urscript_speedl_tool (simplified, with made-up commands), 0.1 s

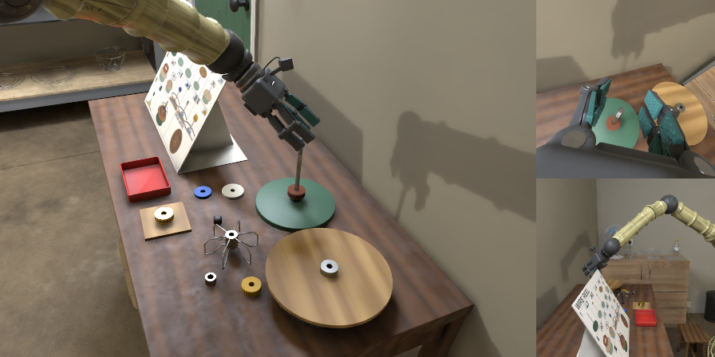R 95 489 824, 74 65 -18, -24 1 -97, 58. Camera 697, 2 60 80, 100 -4 0

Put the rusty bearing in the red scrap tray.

speedl(in_tool([-0.133, 0.004, 0.120, 0.00, 0.00, 0.00]), a=5)
rq_move(123)
